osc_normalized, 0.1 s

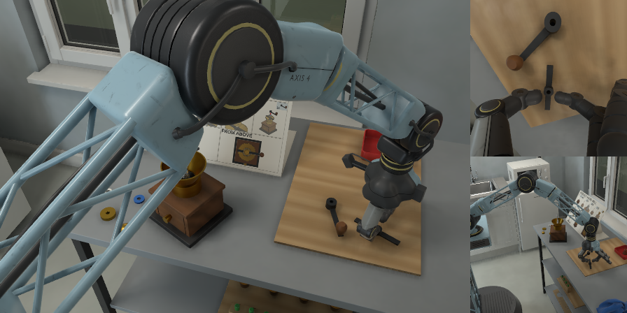R 777 -404 31, 0 0 -100, 94 -35 0, 20, tips 0 -23 158, 30 122 159, 0 20 160, -30 125 157. Base. Camera 107 -351 769, 70 28 -66, 35 -94 -3

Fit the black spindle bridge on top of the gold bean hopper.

[-0.001, -0.003, -0.017, 0.000, 0.000, 0.000, 0.77, 0.000, 0.008, 0.000, 0.000, -0.006, 0.006, 0.000, 0.000, 0.000, 0.000, 0.000, 0.000, 0.000, 0.000, 0.000]
